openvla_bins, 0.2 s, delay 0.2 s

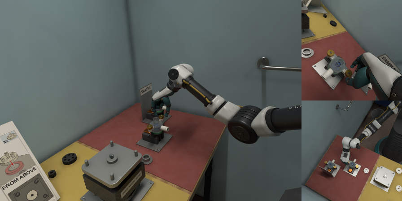R 49 63 857, 7 91 40, -95 -6 30, 20, tips 14 22 125, 15 72 125, 7 43 74, -10 40 66, -22 39 59. Base. Camera 526, -7 -91 -40

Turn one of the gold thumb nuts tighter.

128 128 128 128 128 128 55 128 128 128 128 128 128 128 128 128 128 128 128 128 128 128 128 128 128
